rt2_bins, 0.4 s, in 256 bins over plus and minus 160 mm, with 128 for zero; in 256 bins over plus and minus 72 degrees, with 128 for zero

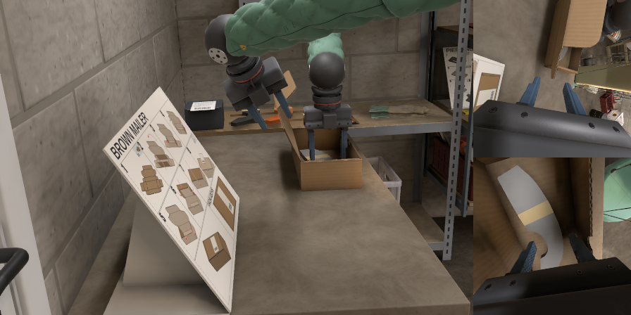R 647 -33 40, 0 0 -100, -100 1 0, 65. L 785 166 196, -38 -44 -81, -91 3 41, 45. Base. Camera 837 1195 463, 3 -95 -32, -100 -1 -6

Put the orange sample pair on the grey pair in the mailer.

0 122 76 172 128 128 127 86 127 128 129 128 128 128 150 128 128 128
